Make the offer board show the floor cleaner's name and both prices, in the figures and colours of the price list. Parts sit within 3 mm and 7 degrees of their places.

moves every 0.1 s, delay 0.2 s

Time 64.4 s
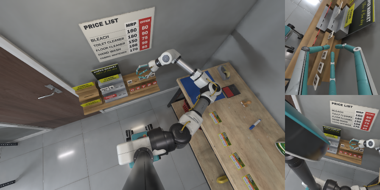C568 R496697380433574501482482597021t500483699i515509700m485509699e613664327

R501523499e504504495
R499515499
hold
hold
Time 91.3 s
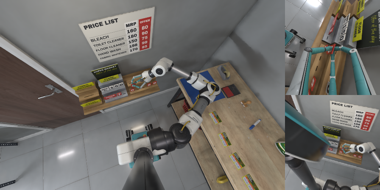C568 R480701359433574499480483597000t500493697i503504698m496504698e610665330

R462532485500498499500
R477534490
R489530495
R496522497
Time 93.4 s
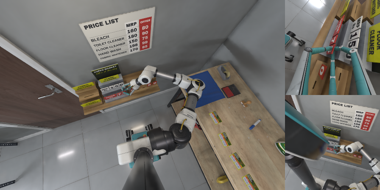C568 R461720352434575495475484596000t500493697i503504698m496504698e595674339

hold
hold
R499500499t500514495i482488491m518489492
Rt500499500i500500501m500500501
R499499499i501500500m499500500
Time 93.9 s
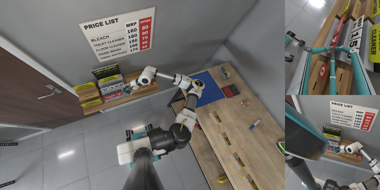C568 R460721352434575495475484596000t500493697i503504699m496504698e595675338

R499499499t500499500i501500500m499500500
R499498499t500499500i501500499m499500499
R499496499t500498499i502501499m498501499
R499491499t500490500i512506499m492504500
R499485498t500487501i514506500m490505501
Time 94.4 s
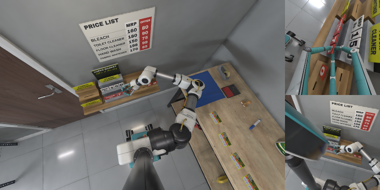C568 R461721352434575495475484596005t500490698i505505699m493505698e595674338

R499478498t500491502i510504501m491504501
R500472498t500498501
R500462495e502481503
R502453491
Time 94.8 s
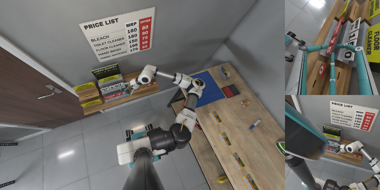C568 R461717352434575495475484596030t500477699i519511699m483510699e595673339

R505447483
R507445476
R508449472
R509456472
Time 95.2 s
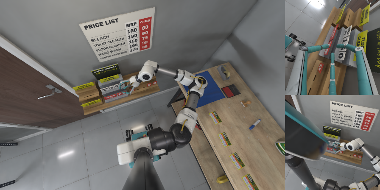C568 R462702349434575495475484596031t500478699i519511699m482511699e595666340

R507466477
R505475482
R502485488
hold
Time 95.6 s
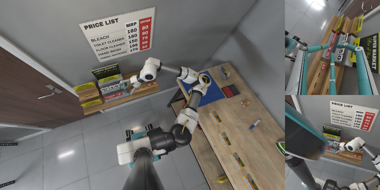C568 R464688341434575496475484596031t500478699i519511699m482511699e597659340

hold
hold
hold
hold
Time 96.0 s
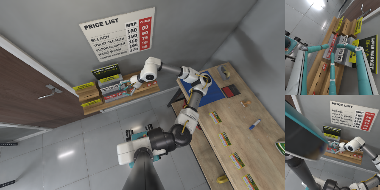C568 R465686339434575495475484596031t500478699i519511699m482511699e597658340

hold
hold
hold
hold
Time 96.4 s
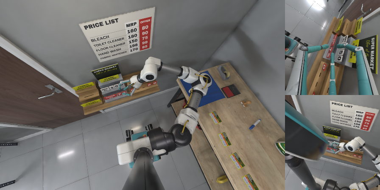C568 R465686339434575495475484596031t500478699i519511699m482511699e597658340

hold
hold
hold
hold
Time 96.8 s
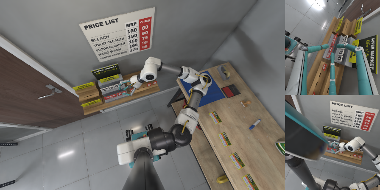C568 R465686339434575495475484596031t500478699i519511699m482511699e597658340

done
